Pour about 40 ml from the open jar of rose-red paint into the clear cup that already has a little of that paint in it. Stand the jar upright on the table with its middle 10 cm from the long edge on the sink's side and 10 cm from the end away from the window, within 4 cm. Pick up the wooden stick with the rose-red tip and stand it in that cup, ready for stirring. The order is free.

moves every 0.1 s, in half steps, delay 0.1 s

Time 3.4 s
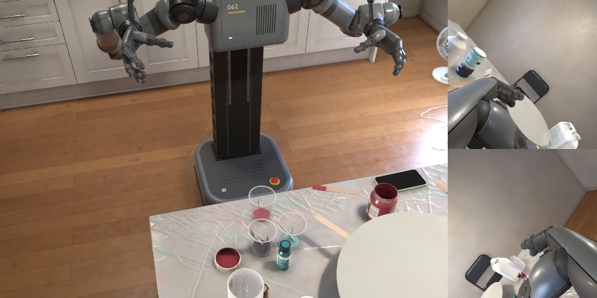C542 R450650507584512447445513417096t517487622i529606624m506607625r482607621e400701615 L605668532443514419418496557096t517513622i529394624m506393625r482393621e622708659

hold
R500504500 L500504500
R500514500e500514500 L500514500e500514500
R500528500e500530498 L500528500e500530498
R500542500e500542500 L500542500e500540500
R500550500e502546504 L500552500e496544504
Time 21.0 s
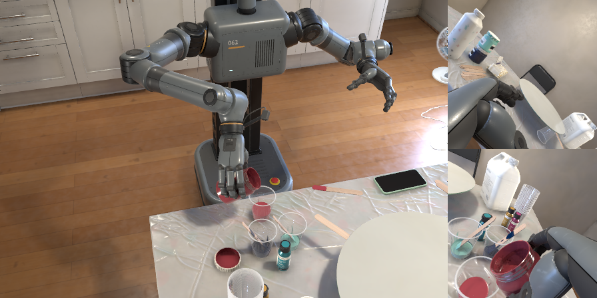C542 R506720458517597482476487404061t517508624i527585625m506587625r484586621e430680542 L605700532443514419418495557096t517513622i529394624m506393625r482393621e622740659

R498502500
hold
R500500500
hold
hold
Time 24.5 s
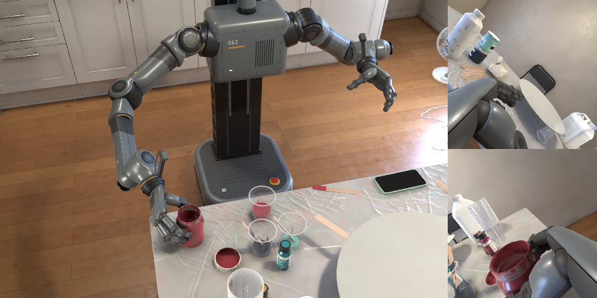C542 R471736438585545472470499405061t518508624i527585625m506587625r484586621e412718559 L605700532443513419418496557096t517513622i529394624m506393625r482393621e622740659

hold
hold
hold
hold
Rt501534494
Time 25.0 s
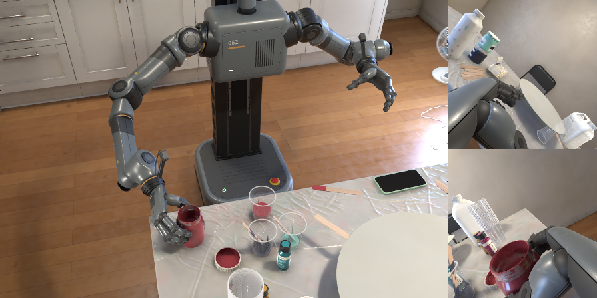C542 R471736438585545472469499405061t518508624i527585625m506587625r484586621e412718559 L605700532443513419418495557096t517513622i529394624m506393625r482393621e622740659

hold
hold
hold
hold
hold
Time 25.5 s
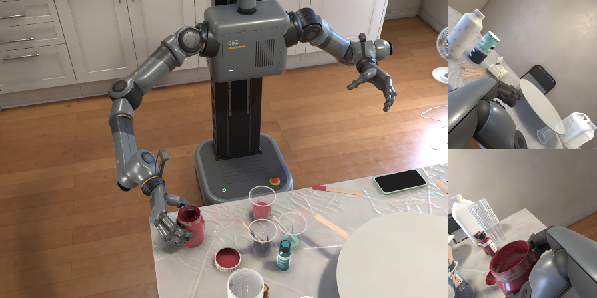C542 R471736438585545472469499405061t518508624i527585625m506587625r484586621e412718559 L605700532443513419418495557096t517513622i529394624m506393625r482393621e622740659

Lm500507500r500502500
Lm500533495r502520501
Lm500556474r504551488
Li500501500m500552458r505563459
Lm500530460r503545449
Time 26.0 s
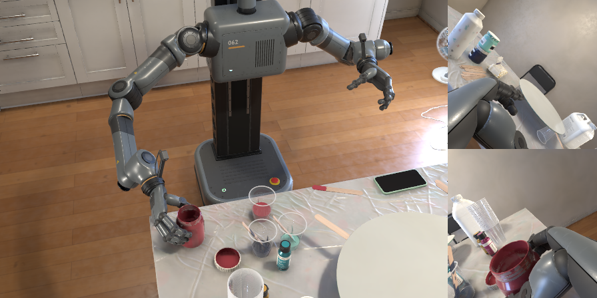C542 R471736438585545472469499405061t518508624i527585625m506587625r484586621e412718559 L605700532443513419418495557080t517513622i529394624m506438611r485430617e622740659

hold
Lm500503491
Lm500500494r500500494
Rt500526496i499486499m500492499r500497500 Lt500497501i499508502m500500496r500499496
R502506500t500509500i500495500m500497500r500499500 L498502494502502496500t500492502i499513502
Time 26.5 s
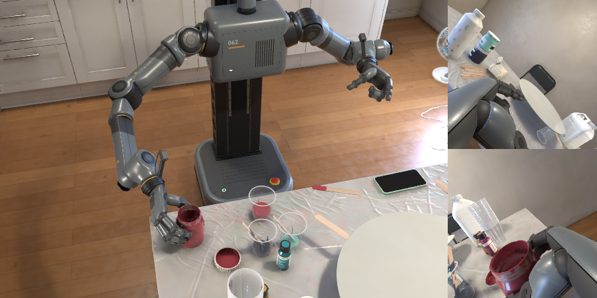C542 R471736438585545472469499405061t518508624i527585625m506587625r484586621e412718559 L605700532443513419418496557071t517513622i529395624m506456576r487461569e622740659

R502504500t500499500i500501500m500501500r500501500 L498506490504504492500t500489501i499515498
Rt500499500r500502500 L497512482506508488500t500490501i499511495
Rt500499500i500502500m500502500r500502500 L495516476506514482500t500490498i499510489
Rt500499500i500502500m500503500r500503500 L495520470509516476500t500489492i499512486
Rt500494500i501506500m500506500r500505500 L493524464513518474500t500488487i499511489
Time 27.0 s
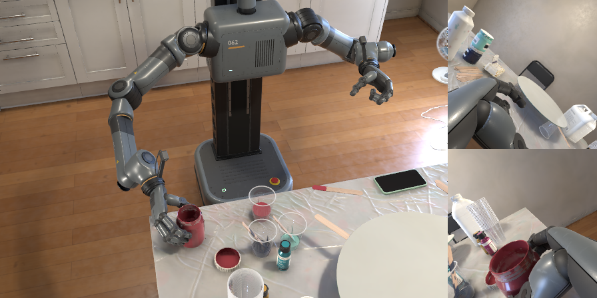C542 R471737438585545472469499405066t518505624i527587624m506589625r484588621e412718559 L604704528439524424422502563045t517498623i527417617m506456575r487460567e629734656

R500500500t499490500i501510500m500511500r499510500 L491526462513520472500t500488486i499510494
R498498500t499486499i501514500m500514500r499513500 L491526464513520472500t500490491i500503499
R494496502m500509500r499509500 L491526464513518472500t500489496i500505500
R488492506t500495499m500503500r500505500 L491524462511518472500t500498500i500504499m500500499r500500499
R476486507 L491524462511520472500t500499499i500502500m500499500
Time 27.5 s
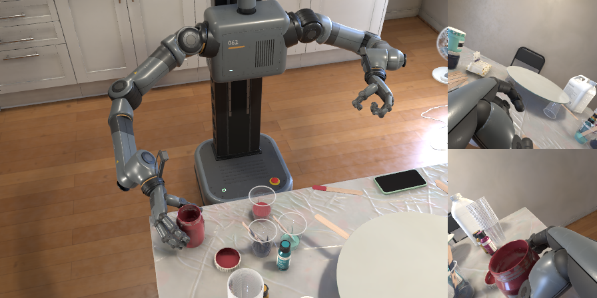C542 R470737439585545473470500405096t517491623i529603625m506604625r483602621e411717560 L601711518437548439436512576021t517480608i526429609m506456575r487460567e638722645

R466478511 L491526464513520470500t500498499i500501500m500500501
R450470517 L491526464513518470500t500499499i500502500m500500501
R439464520 L491524464513518472500t500493498i499508497m500500498r500500498
R437460520 L489524464513520472500t500499500i500501500m500500499r500500501
R443464518 L489526462513520472500t500499500i500497501r500500501
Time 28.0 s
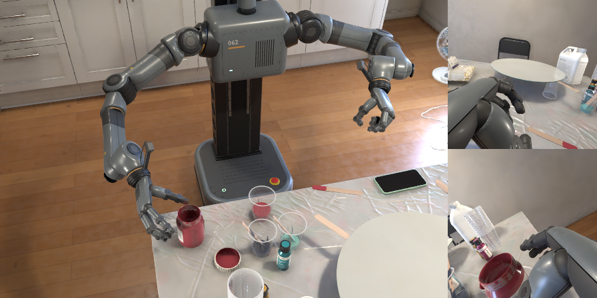C542 R458729443585545472469499405096t517490623i529603625m506603625r482603621e405713566 L599719508443571458455517588015t517477607i526435607m506456574r487460565e641714630

R456474513 L489526462511520472500m500500501
R470484507 L489526462511518472500m500500501
R484492504 L489526462513518472500
L487526462513518470500
R500500500 L487528462511520470500
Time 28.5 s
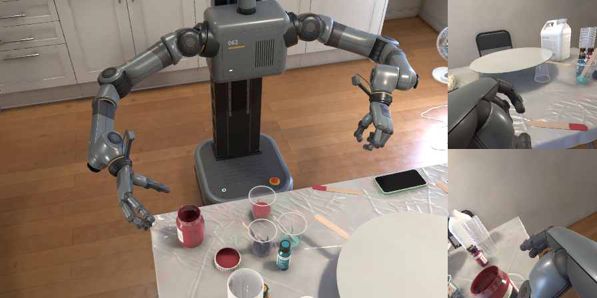C542 R449724445585545473470499405096t517490623i529603625m506603625r482603621e403711569 L596727498458588476477515596017t517477607i526430609m506456575r487460567e640713612

L487528462511520472500
L487528464513518472500
L487526464513518472500
L487526464511520470500
L487526464511520472500
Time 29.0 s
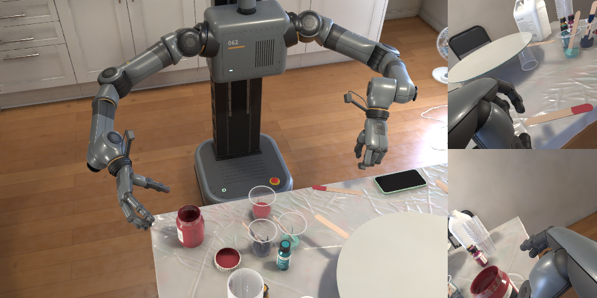C542 R449724445585545473470499405096t517490623i529603625m506603625r482603621e403711569 L594735489480598493498507600017t517477607i526430609m506456575r487460567e633711595

L489524468511516476500
L491520474509512478500
L493514482504510484500
L496508488502506490500
L500504494
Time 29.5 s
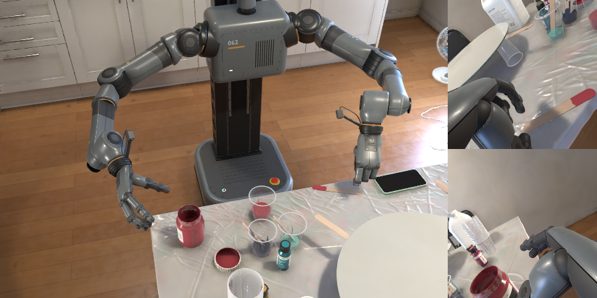C542 R449724445585545473470500405096t517490623i529603625m506603625r482603621e403711569 L592740482499600502512498599017t517477607i526430609m506456575r487460567e627709585

hold
hold
hold
hold
hold
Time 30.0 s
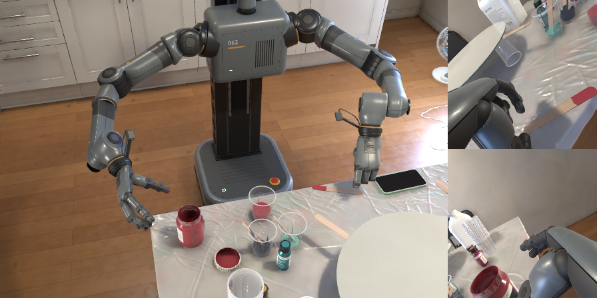C542 R449724445585545473470499405096t517490623i529603625m506603625r482603621e403711569 L592741481500600502512498599017t517477607i526430609m506456575r487460567e627709585

R502498502
hold
hold
hold
L500504500
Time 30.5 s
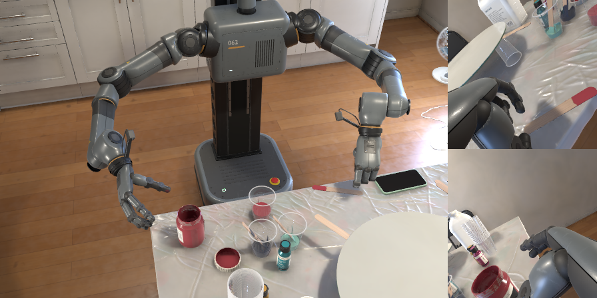C542 R450724445585545473470500405096t517490623i529603625m506603625r482603621e403711569 L592741481500600502512498599017t517477607i526430609m506456575r487460567e627709585

L500510498e502492500
L500518494e500492498
L502522492e500494498
L502528492e500494498
L504530490e500492498
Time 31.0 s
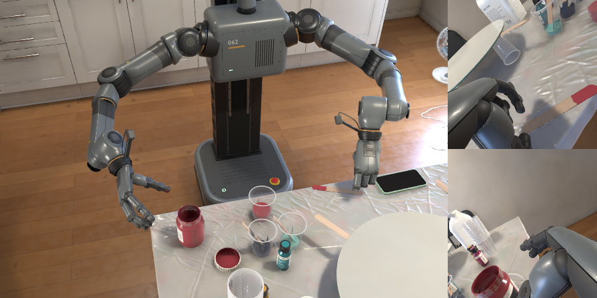C542 R450724445585545473470500405096t517490623i529603625m506603625r482603621e403711569 L592745480500600502512498599017t517477607i526430609m506456575r487460567e627708584

L502528492e498494496
L502526494e500496500
L500520496e500498500
L500514498e500496498
L500508498
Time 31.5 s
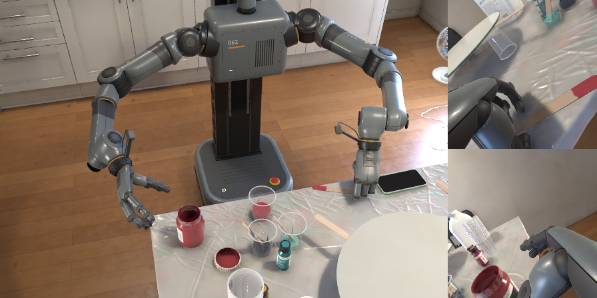C542 R450724445585545473470500405096t517490623i529603625m506603625r482603621e403711569 L592752478500600502512498599017t517477607i526430609m506456575r487460567e627706584

L500504498
hold
hold
Lt500498500i500502500
Lt500495500i499505500
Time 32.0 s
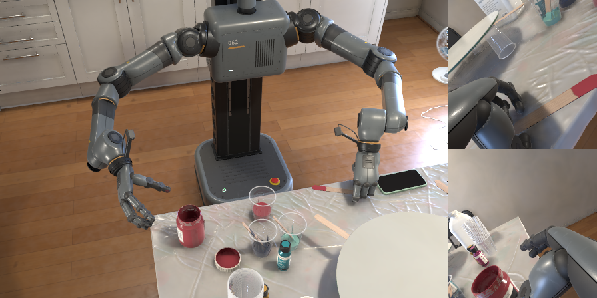C542 R450724445585545473470499405096t517490623i529603625m506603625r482603621e403711569 L592752478500600502512498599017t517477607i526431609m506456575r487460567e627706583

hold
Li500504500
Lt500498500i500504500
Li500504500
Lt500498500i500504501
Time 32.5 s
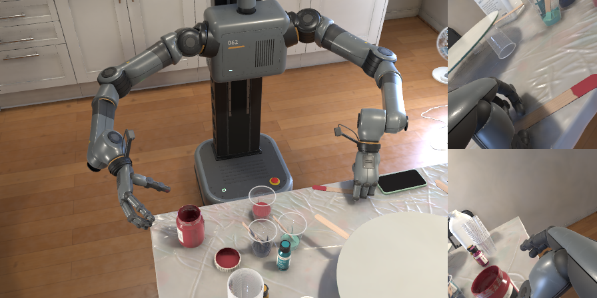C542 R450724445585545473470500405096t517490623i529603625m506603625r482603621e403711569 L592753478500600502512498599009t517472607i525436608m506456575r487460567e627706583

Lt500497500i500504501
Lt500497500i500504501
Lt500497500i500505500
Lt500501500i500501500
Lt501498498i500503498m500500498r500500498
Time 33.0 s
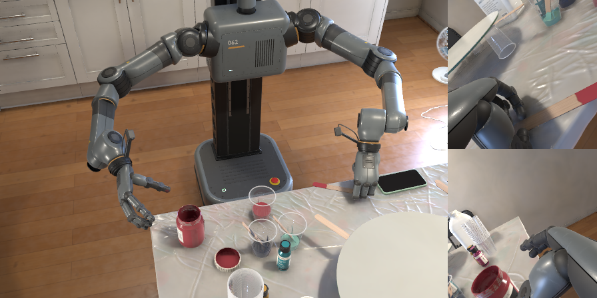C542 R450724445585545473470499405096t517490623i529603625m506603625r482603621e403711569 L592752478500600502512498599004t517470608i525442609m506456575r487460567e627706583

Lt501497498m500500497r500500497
Lt501495498i500504498
Lm500500497r500500497
Lm500500497r500500497
Lm500500497
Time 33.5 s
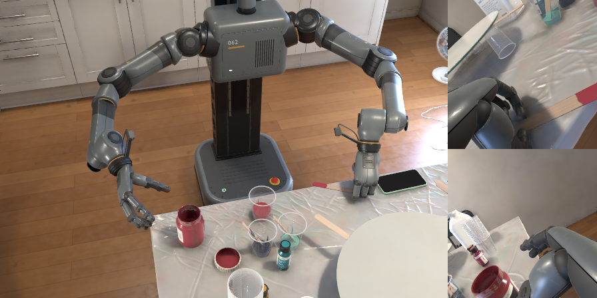C542 R450724445585545473470500405096t517490623i529603625m506603625r482603621e403711569 L592753478500600502512498599005t517470608i525442609m506456571r487460563e627706583

Lm500500497r500500497
L500498500
L500494500m500500497r500499498
L500486500
L500476500
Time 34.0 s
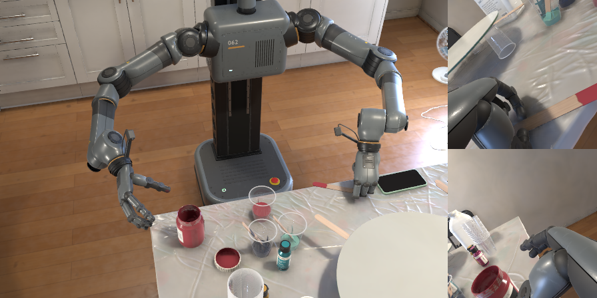C542 R450724445585545473470500405096t517490623i529603625m506603625r482603621e403711569 L592752478500600502512498599005t517470608i525442609m506456567r487459559e627706583

L494468502498502498500m500500499r500499499
L486460502496502494500
L470450499492502488500
L456442499489502482500
L440434500483504476500
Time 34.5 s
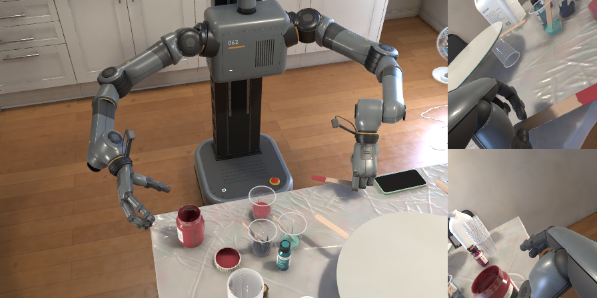C542 R450724445585545473470499405096t517490623i529603625m506603625r482603621e403711569 L588741478507600498513501599005t517470608i525442609m506456566r487458558e627700582

L432428500481506471500
L426424500481506469500
L424424498479506469500
L426426498479506469500
L426430498479506469500
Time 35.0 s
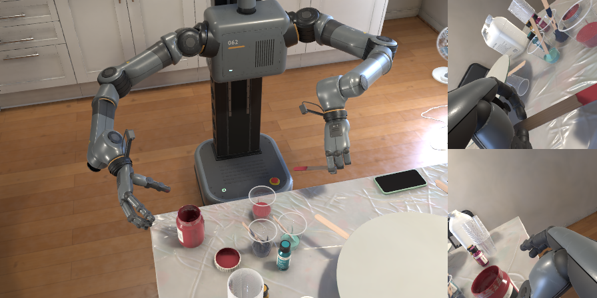C542 R450724445585545473470500405096t517490623i529603625m506603625r482603621e403711569 L570722477532592479520515597005t517470608i525442609m506456566r487458558e620689574

L430436492479506469500
L432446484479506469500
L435454474479506469500e439460464
L439462466479506469500e433448468
L441466462479506469500e429440474
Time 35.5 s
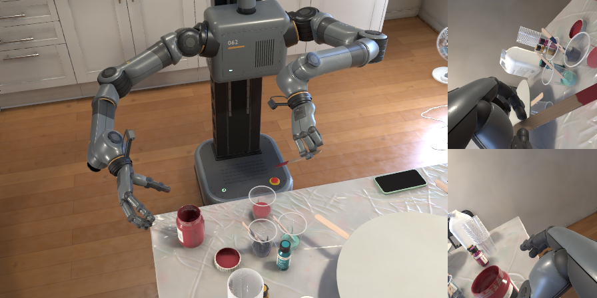C542 R450724445585545473470500405096t517490623i529603625m506603625r482603621e403711569 L553706472554574460531526591005t517470608i525442609m506456566r487458558e605677565

L441468462479506469500e423440480
L443470460479506469500e416446484
L445472460479506469500e414454488
R500498500 L451474465481506473500e420464492
L457478471483506478500e432476496
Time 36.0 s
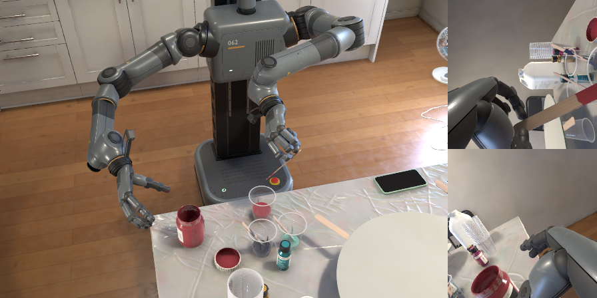C542 R450724445585545473470500405096t517490623i529603625m506603625r482603621e403711569 L538697461570546445544532584005t517470608i525442609m506456566r487458558e583664561

L471484479488504484500e450484499
L482490488492502490500e466490499
L492494494
hold
hold
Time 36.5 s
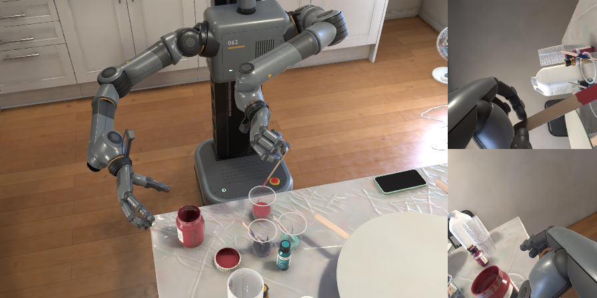C542 R450724445585545473470500405096t517490623i529603625m506603625r482603621e403711569 L532693456573534441549534580005t517470608i525442609m506456566r487458558e575661561

hold
L500508500502502500500
L502516500504502502500e496496500
L502528498506502504500e492492504
L500536498506502504500e488492504
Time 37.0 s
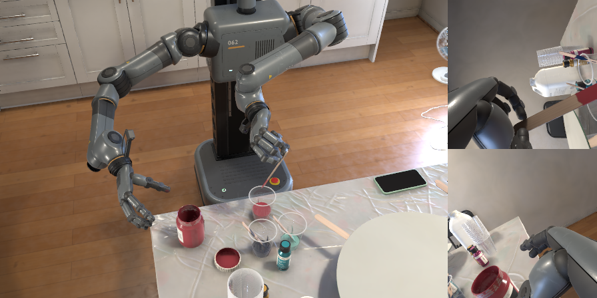C542 R450724445585545473470500405096t517490623i529603625m506603625r482603621e403711569 L532696456572536441550533580005t517470608i525442609m506456566r487458558e574661561

L500546498508504504500e490498500
L500554500508504506500e496510494
L498558500506502504500
L496556500
L494548500
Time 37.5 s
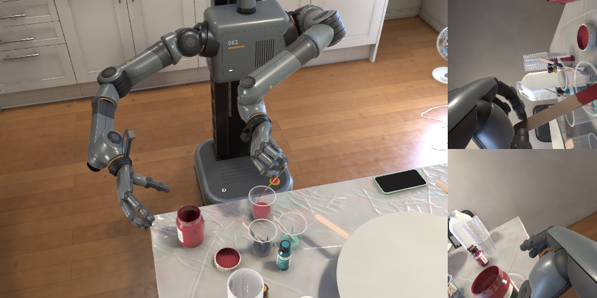C542 R450724445585545473470499405096t517490623i529603625m506603625r482603621e403711569 L532708456569542441551530581005t517470608i525442609m506456566r487458558e573662560

L496542502
L498532500
L498524500
L498516502
L500510502
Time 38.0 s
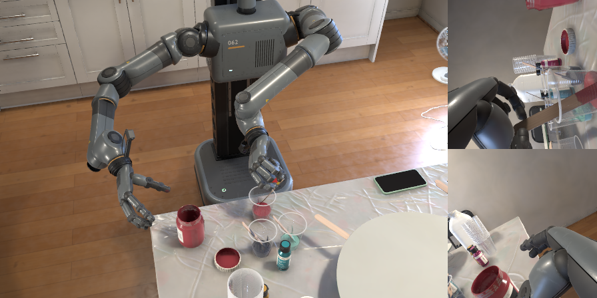C542 R450724445585545473470500405096t517490623i529603625m506603625r482603621e403711569 L530719456569542441551530581005t517470608i525442609m506456566r487458558e570667558

hold
hold
hold
Lt501498499i500502499
Lt500499500i500501500
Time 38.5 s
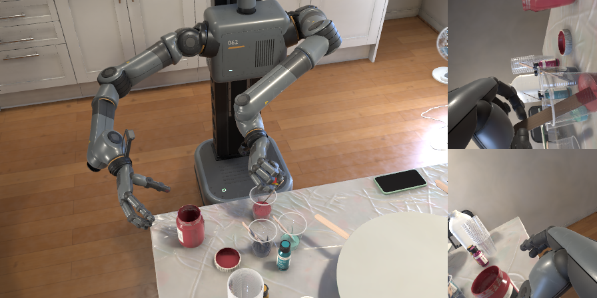C542 R450724445585545473470500405096t517490623i529603625m506603625r482603621e403711569 L530720456569542441551530581005t517470608i525442609m506456566r487458558e570668558

Lt500501500i500499500
Lt500502500i500498500
Lt500503500i500497500
Lt500506500i501491500m500500503r500501503
Lt500509501i501488500m500500506r500501505
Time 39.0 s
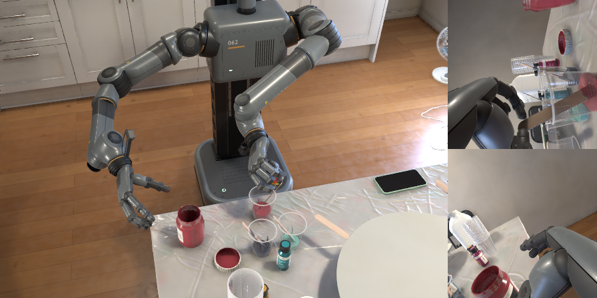C542 R450724445585545473470500405096t517490623i529603625m506603625r482603621e403711569 L530720456569542441551530581007t517472608i525440609m506456566r487458558e570668558

Lt500507501m500500506r500501506
Lt500504500m500500506r500501505
Lt500501499
L498498502t500500499r500500502
L496492504m500500501
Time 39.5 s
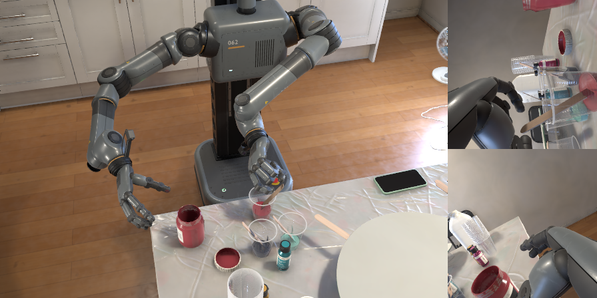C542 R450724445585545473470500405096t517490623i529603625m506603625r482603621e403711569 L530720456569542441551530581021t517480608i526428609m506456574r487460565e570668558

L492484510r500500501
L488476518
L485468530t500505501i501494500
L483460542t500511507i501489507
L485450554t500511508i501492506
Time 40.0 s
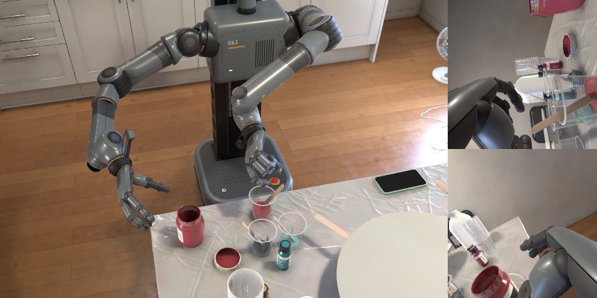C542 R450724445585545473470500405096t517490623i529603625m506603625r482603621e403711569 L528715460569542441551530581022t517480608i526427609m506456574r487460567e571664559

L488446566i501493506
L490446570
L492452564
L497464552
L499476536
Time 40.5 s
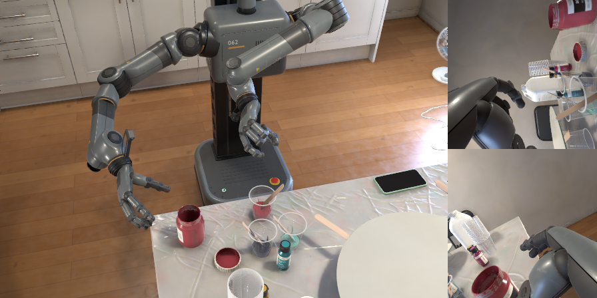C542 R450724445585545473470499405096t517490623i529603625m506603625r482603621e403711569 L524700478569542441551530580039t517492616i527416617m506456574r487460567e576650567

L499486520
hold
hold
hold
L500500500
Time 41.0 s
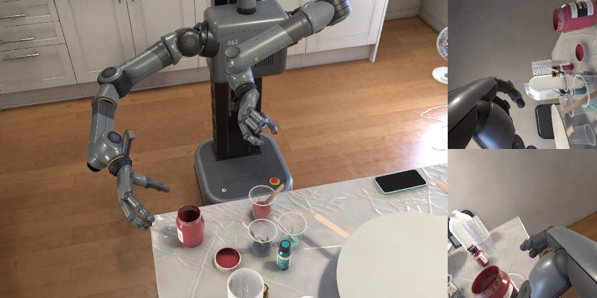C542 R450724445585545473470500405096t517490623i529603625m506603625r482603621e403711569 L524698481569542441551530581039t517491616i527416617m506456574r487460567e576648568

hold
hold
hold
hold
hold
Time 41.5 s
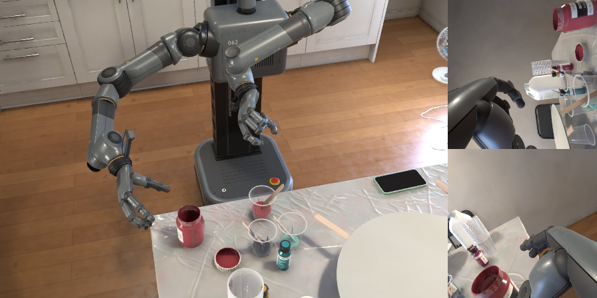C542 R450724445585545473470500405096t517490623i529603625m506603625r482603621e403711569 L524698481569542441551530581039t517491616i527416617m506456574r487460567e576648568

hold
hold
hold
hold
hold
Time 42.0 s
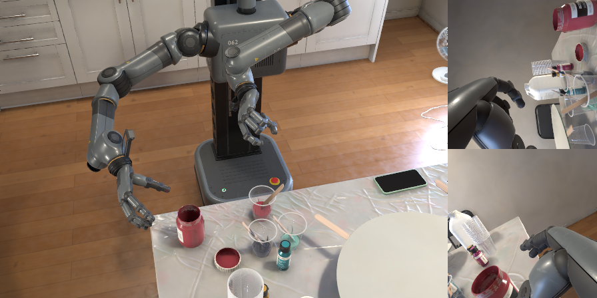C542 R450724445585545473470500405096t517490623i529603625m506603625r482603621e403711569 L524698481569542441551530581039t517491616i527416617m506456574r487460567e576648568

hold
hold
hold
hold
hold
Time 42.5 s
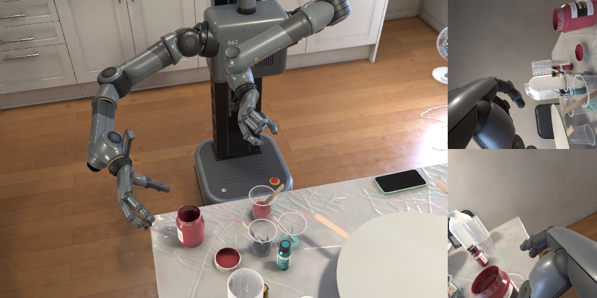C542 R450724445585545473470500405096t517490623i529603625m506603625r482603621e403711569 L524698481569542441551530581039t517491616i527416617m506456574r487460567e576648568

done
